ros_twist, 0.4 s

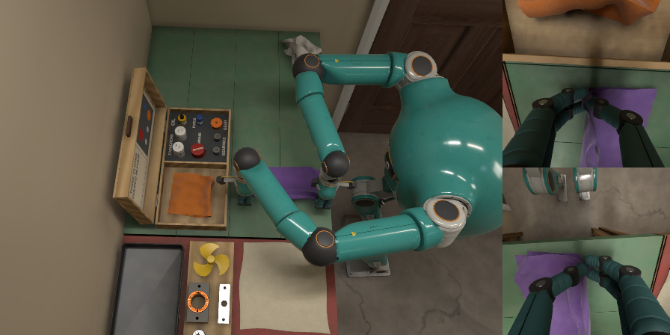R 359 86 784, 0 2 -100, 0 100 2, 0, tips 0 -6 142, 12 6 144, -12 7 144. L 595 83 784, 0 2 -100, 0 -100 -2, 0, tips 0 6 143, 12 -5 144, -12 -7 145. Base. Camera 620 637 2126, -3 -44 -90, -100 -1 4

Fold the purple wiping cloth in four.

right_twist: {linear: {x: -0.001, y: 0.015, z: 0.000}, angular: {x: 0.00, y: 0.00, z: 0.00}}
right_gripper: {position: 0.022}
right_thumb: {thumb_x: 0.000, thumb_y: -0.030, thumb_z: 0.009}
right_index: {index_x: 0.000, index_y: 0.026, index_z: 0.006}
right_middle: {middle_x: 0.000, middle_y: 0.027, middle_z: 0.005}
left_twist: {linear: {x: 0.000, y: 0.014, z: 0.000}, angular: {x: 0.00, y: 0.00, z: 0.00}}
left_gripper: {position: 0.018}
left_thumb: {thumb_x: 0.000, thumb_y: 0.064, thumb_z: 0.024}
left_index: {index_x: 0.000, index_y: -0.055, index_z: 0.016}
left_middle: {middle_x: 0.000, middle_y: -0.054, middle_z: 0.017}
cmd_vel: {linear: {x: 0.000, y: 0.000}, angular: {z: 0.000}}
